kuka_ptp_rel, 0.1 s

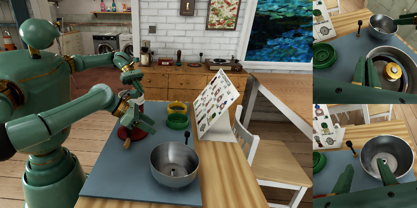R joints 105 51 -88 109 -149 71 39, 654 -209 203, 78 14 -60, 17 -99 -1, 50. L joints 103 43 -80 116 -130 61 19, 572 51 232, 57 -58 -58, -72 -70 0, 4. Torso joints 239. Base. Camera 720 -783 593, -8 89 -45, 100 9 1

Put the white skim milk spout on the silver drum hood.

L: PTP_REL {A1 -0.36, A2 -0.11, A3 -0.33, A4 0.28, A5 -1.17, A6 -0.09, A7 0.42}
L: GRIP(0.0)
